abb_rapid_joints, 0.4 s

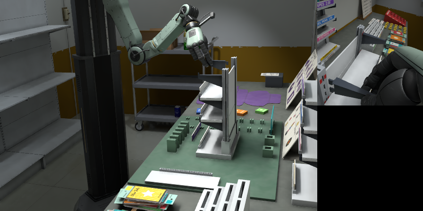R joints -27 17 116 -33 -101 73, 627 168 357, 32 25 -91, 60 -80 -1, 0, tips 20 48 149, 30 65 150, 8 65 150, -14 52 67. Torso joints 817. Base. Camera 1916 -996 705, -79 54 -30, 58 81 -5
MoveAbsJ [-27.3,17.3,115.7,-33.0,-101.0,72.7], vmax, fine, tool0;
g_MoveTo 0.0;
Set_thumb [19.5,47.9,148.5];
Set_index [30.1,65.3,149.7];
Set_middle [8.1,64.9,149.7];
Set_ring [-14.3,52.1,67.4];
Set_torso [816.8];
Set_base [0.0,0.0,0.0];

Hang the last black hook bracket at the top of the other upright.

MoveAbsJ [-27.4,17.7,115.1,-33.0,-100.7,73.0], vmax, fine, tool0;
Set_thumb [20.8,62.4,142.6];
Set_index [28.9,58.6,147.1];
Set_middle [7.4,57.8,145.8];
Set_ring [-14.3,52.2,67.4];
Set_base [0.1,0.0,0.0];
